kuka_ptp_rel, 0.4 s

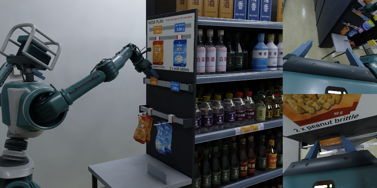R joints 120 8 -97 51 83 -73 -136, 683 -66 501, 71 0 -70, 0 -100 1, 69. L joints 107 133 -53 112 -39 91 -10, 184 466 484, 76 -43 -49, -32 -90 29, 110. Torso joints 386. Base. Camera -232 -1504 649, 50 85 -15, 86 -50 0

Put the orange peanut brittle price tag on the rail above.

R: PTP_REL {A1 -0.65, A2 0.97, A3 -0.29, A4 2.27, A5 -0.82, A6 0.59, A7 1.54}
R: GRIP(64.2)
